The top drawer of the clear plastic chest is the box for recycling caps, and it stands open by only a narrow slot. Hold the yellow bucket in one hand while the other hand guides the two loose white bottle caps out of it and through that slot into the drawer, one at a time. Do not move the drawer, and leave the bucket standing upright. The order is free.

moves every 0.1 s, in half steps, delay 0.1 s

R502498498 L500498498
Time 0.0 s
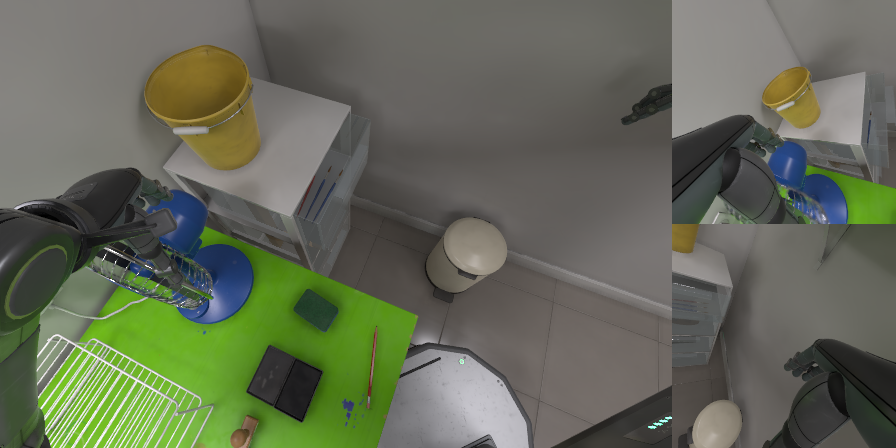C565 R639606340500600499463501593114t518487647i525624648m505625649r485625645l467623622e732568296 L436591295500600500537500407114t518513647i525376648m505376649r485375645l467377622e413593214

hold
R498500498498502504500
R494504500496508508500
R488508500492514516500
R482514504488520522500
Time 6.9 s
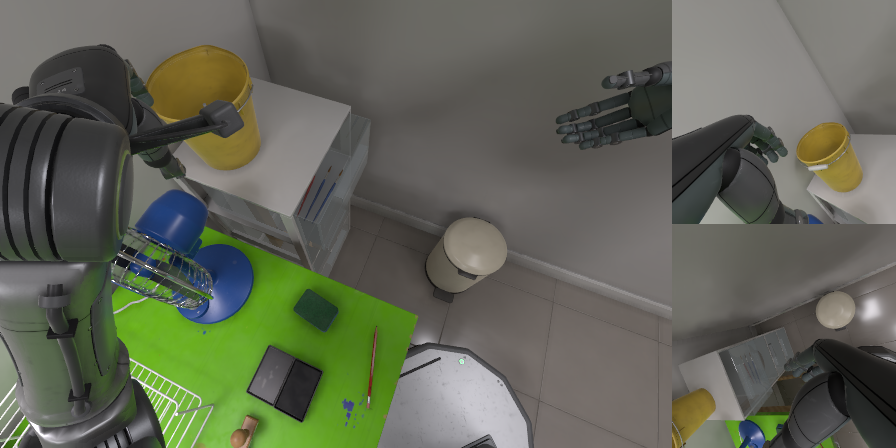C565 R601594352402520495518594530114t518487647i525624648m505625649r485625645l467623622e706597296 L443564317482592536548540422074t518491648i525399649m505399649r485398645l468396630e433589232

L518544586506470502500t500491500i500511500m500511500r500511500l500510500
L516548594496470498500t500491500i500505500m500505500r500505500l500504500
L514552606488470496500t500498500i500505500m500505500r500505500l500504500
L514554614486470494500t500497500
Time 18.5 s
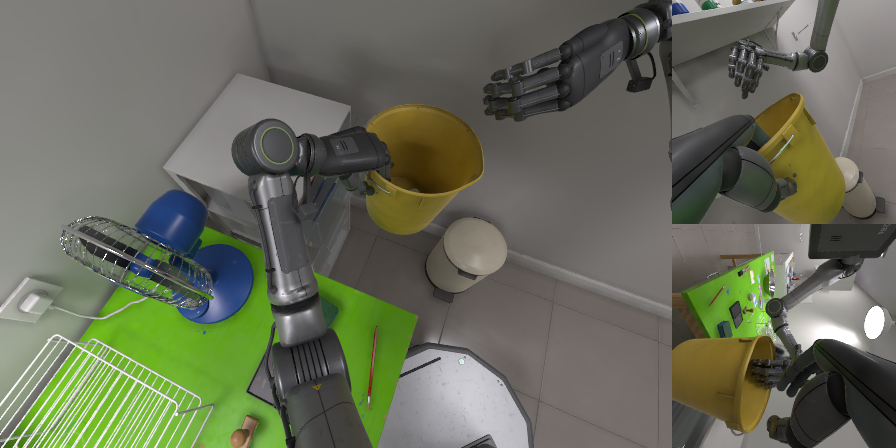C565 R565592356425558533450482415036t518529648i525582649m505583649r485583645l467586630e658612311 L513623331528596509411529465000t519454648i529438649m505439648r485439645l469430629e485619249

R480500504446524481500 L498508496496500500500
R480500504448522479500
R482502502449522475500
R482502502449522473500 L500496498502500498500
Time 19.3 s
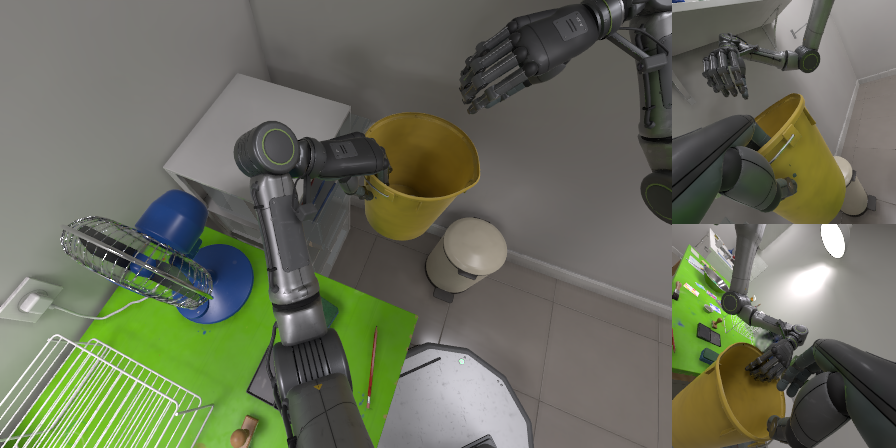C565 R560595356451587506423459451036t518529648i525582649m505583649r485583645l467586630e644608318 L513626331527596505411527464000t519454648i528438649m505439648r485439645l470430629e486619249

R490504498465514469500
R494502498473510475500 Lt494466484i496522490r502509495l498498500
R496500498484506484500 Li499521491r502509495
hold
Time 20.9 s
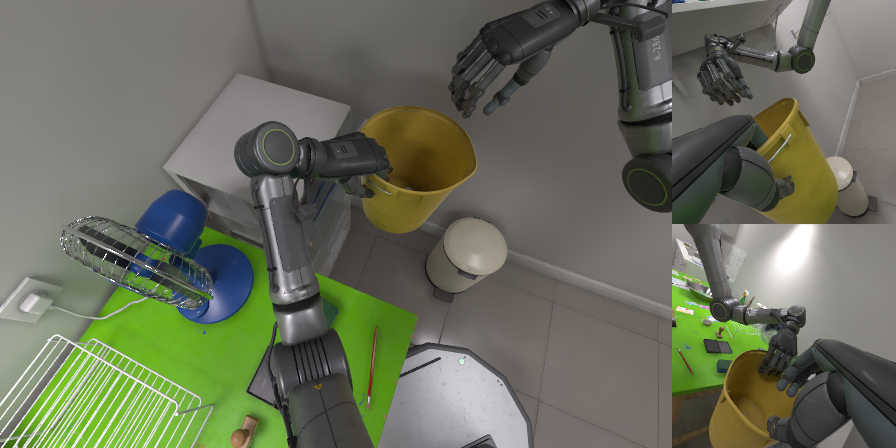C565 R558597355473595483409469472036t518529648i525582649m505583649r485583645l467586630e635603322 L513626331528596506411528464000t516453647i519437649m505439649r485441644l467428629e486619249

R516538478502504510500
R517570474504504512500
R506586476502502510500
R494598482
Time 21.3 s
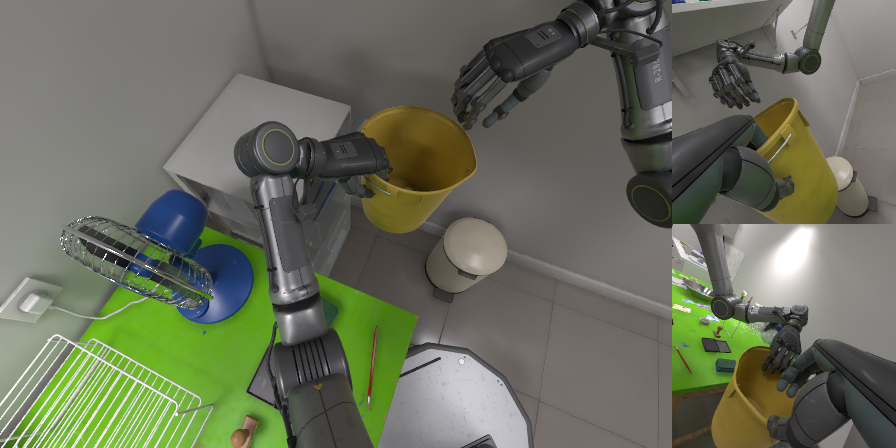C565 R560604353468594485410465473034t518530648i525581649m505582649r485583645l467585630e640608317 L513626331528596506411528464000t516453647i519437649m505439649r485441644l467428629e486619249

R486598486
R482592488
R486580490
R490566490 Lt498468485i504522491r501505498
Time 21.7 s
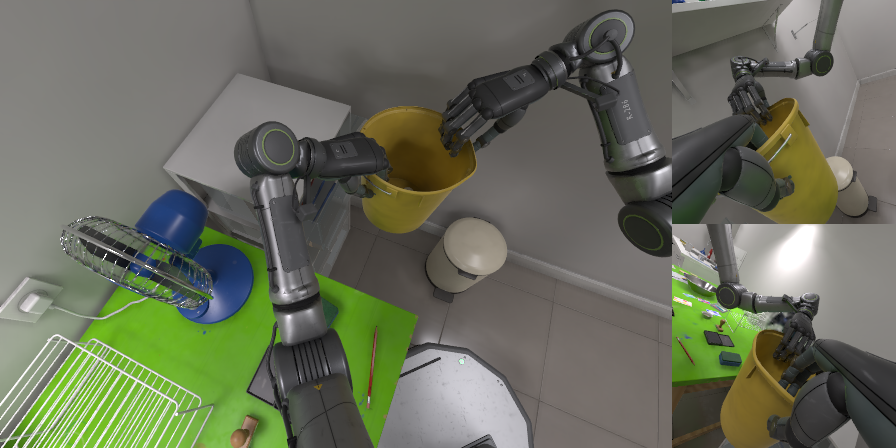C565 R558621350466593485411463473034t518530648i525581649m505582649r485583645l467585630e638617308 L513626331528596506411528464000t516453647i519437649m505439649r485441644l467428629e486619249

R494550492
R496530494
R498514496
hold
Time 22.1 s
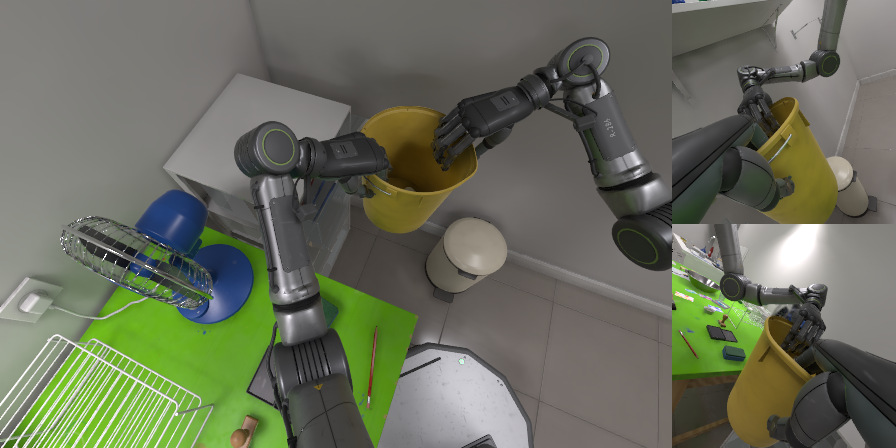C565 R557629350466593485411463473034t518530648i525581649m505582649r485583645l467585630e637620303 L513626331528596506411528464000t516453647i520437650m505438649r485441644l467428629e486619249

Rt500501500i500498500m500499500r500498500l500498500
Rt500504500i500495500m500495500r500495500l500495500
Rt500504500i500496500
Rm500499500 Lt499468485i503522490
Rt501512497i500494498m500498499
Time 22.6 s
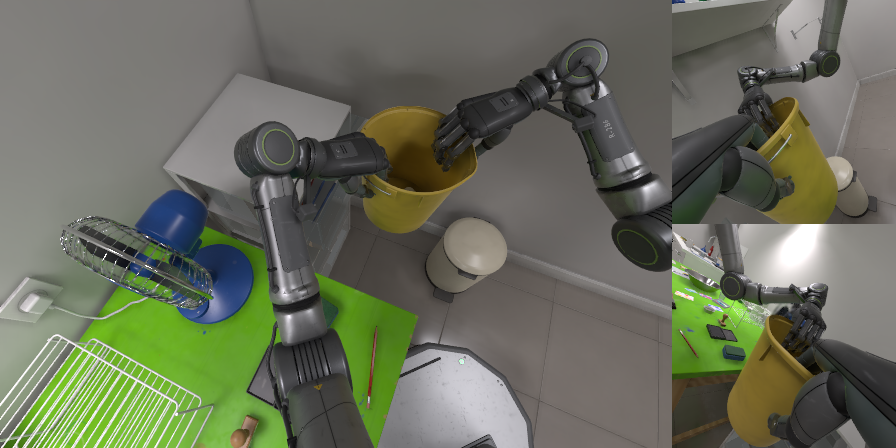C565 R557629350466593485411464473028t518532648i525578649m505579649r485579645l467581630e636621303 L513626331528596506411528464000t516453647i520437650m505438649r485441644l467428629e486619249

Rt500501500i500499500m500499500
Rt500504499i500497500m500498500r500496500l500496500 Lt497467484i497519491r501508496l501500500
Rt499495502i500502501m500500501r500499500l500499500
Rt499500501i500498500m500497500r500496500l500496500
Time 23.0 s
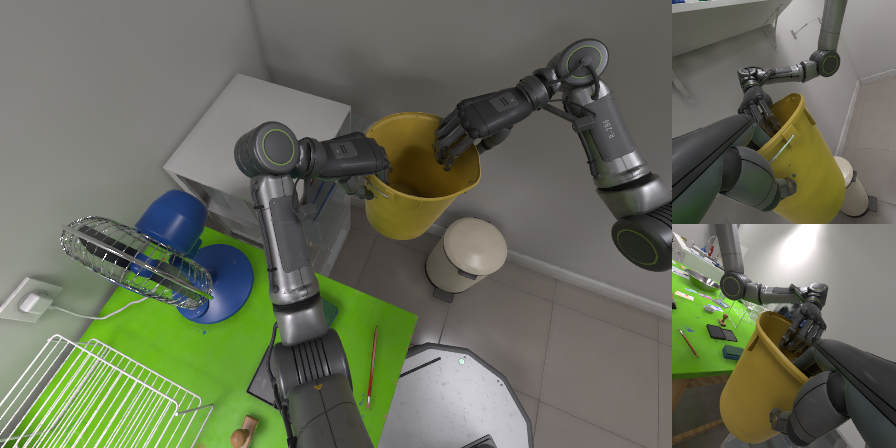C565 R557629350466593485411464473019t519538647i525574649m505577649r485577645l467580630e636621303 L513626331528596506411528464000t519454648i527438650m505439649r485438646l468428629e486619249

Rt499502501i500496500m500495500r500495500l500495500
Rt500505500m500495500
Rt500505500i500496500m500495500r500495500l500495500
Rt500505500i500496500m500495500r500495500l501500500
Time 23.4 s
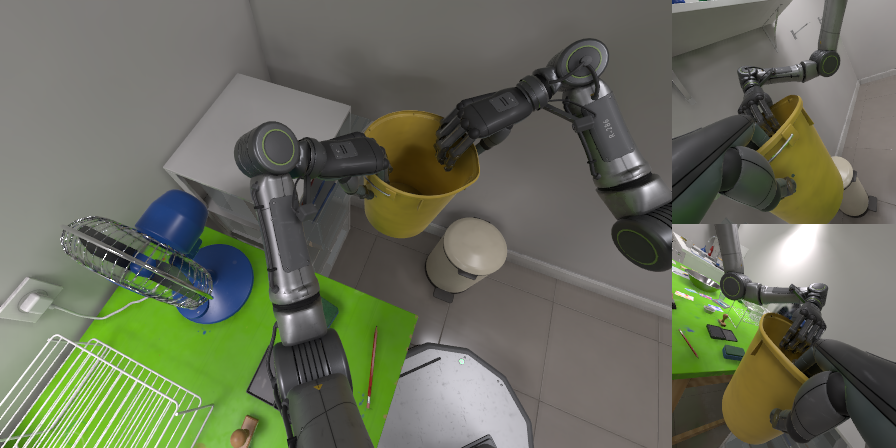C565 R557629350466593485411464473014t518540648i525571649m505572649r485571645l467574630e636621303 L513626331528596506411528464000t518453648i525437650m505438649r485439645l468428629e486619249

Rt500505500i500496500m500495500r500495500l500501500
Rt500499500i500495500m500495500r500495500
Ri500495500m500495500r500495500
Ri500495500m500495500r500499500
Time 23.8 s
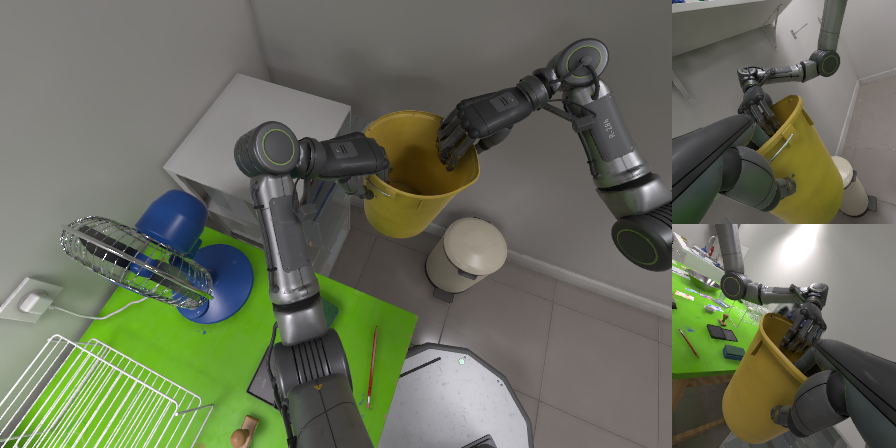C565 R557629350467593485411464473006t518542649i525566649m505566649r485566645l467575630e636620303 L513626331528596506411528464000t518453648i525437650m505438649r485439645l468428629e486619249

Rt501513496i500496498m500498499r500497499l500498500
Rt503527491i499490495m500496497r501496498
Rt504533486i499486493m500495496r501495498l500497499
Rt504534485i499484492m500494496r501494497l500496499
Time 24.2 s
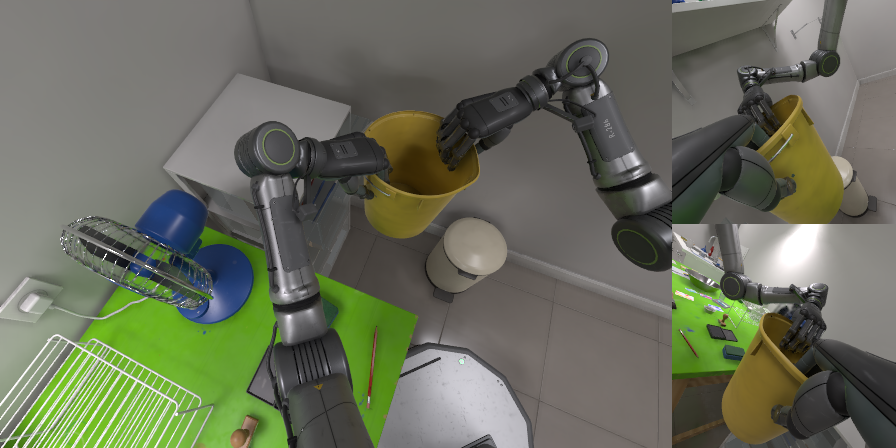C565 R557629350467593485411464473000t518544648i525562648m505562648r485564645l467574630e636620303 L513626331528596506411528464000t518453648i525437650m505438649r485439645l468428629e486619249

Rt503534484i499483492m501493496r501493497
R500496498500502500500
Rm501494497
Rr500494497
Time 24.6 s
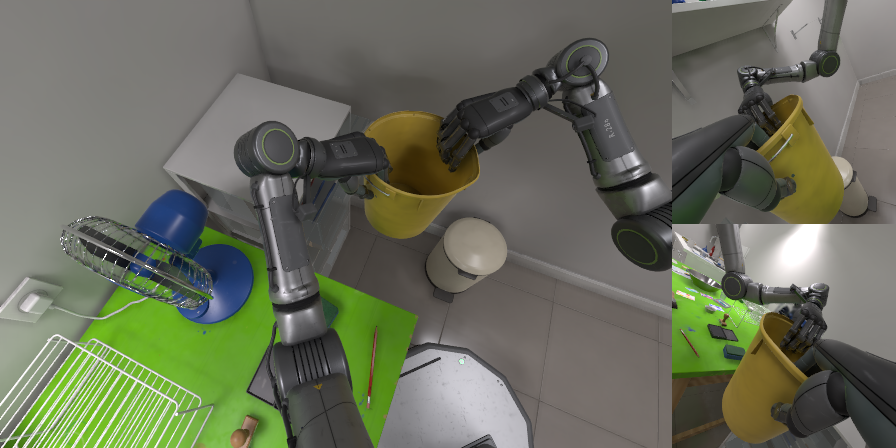C565 R557629350467593485411464472000t519545648i527562648m505561647r486564645l468573630e636620303 L513626331528596506411528464000t518453648i525437650m505438649r485439645l468428629e486619250

R500498498
Lt497475489i498516493m500503498r501506497l499500500
Lt499491497i499505498m500501499r500502499l499500500
Lt500501500i501500500m500499500r500499500l500499500
Li501499500
L500498496m500499500r500499500l501498500
L500498496500500500500t500500499i500499500m500499500
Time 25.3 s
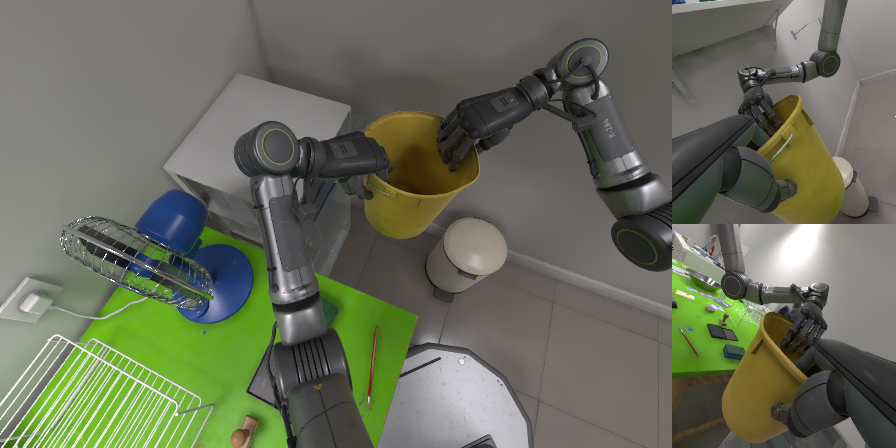C565 R557629350467593485411464472000t519545648i528562648m506561648r485564645l468573630e636620303 L513625331528596506411528464002t519456648i525435650m505437649r485437646l467427629e486619249

Lt500502500i500497500m500497500r500497500l500497500
Rl501496499 Lt500506500i500492499m500493500r500493499l500495500
Lt499510500i500488499m500490500r499489499l498490501
Rt501533485i495481491r501495498 Lt500511500i500488499m500488501r500488499l500487501
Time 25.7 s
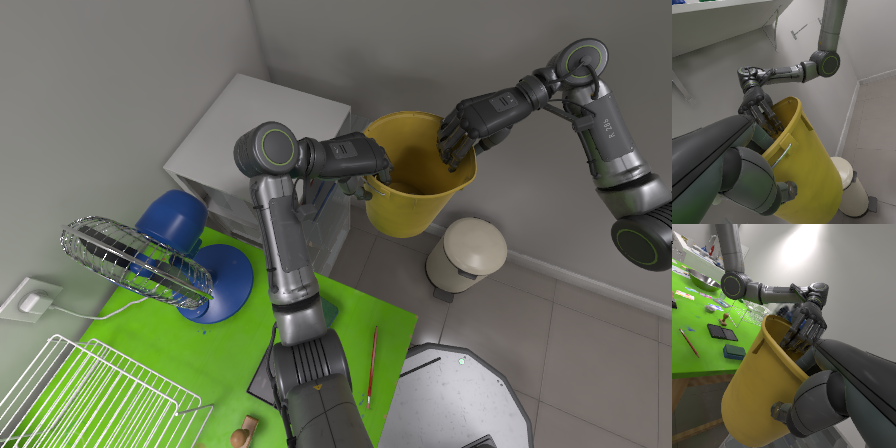C565 R557629350467593485411464473000t520546647i528563649m506561648r485563644l468572630e636620303 L513626331528596506411528464008t518458648i525431650m505434649r485434645l468424629e486619249

Lt500511500i500490500m500488501r501489500l500487500
Lt500509500i500493500m500489500r501489500l501489500
Rl499501500 Lt500505500l500494500
Lt500501500l500499500
